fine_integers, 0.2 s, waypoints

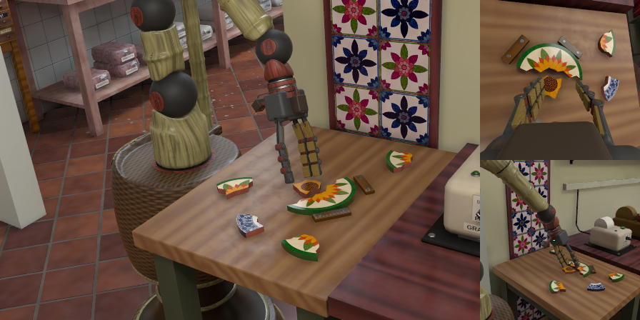R 486 -134 55, 32 -28 -90, -14 -96 25, 71. Camera 1159 -1256 740, -54 72 -44, 83 55 -11
48644,-13437,5506,28221,-1310,5000,7140

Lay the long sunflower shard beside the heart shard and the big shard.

48823,-13450,5610,28183,1108,4777,7142
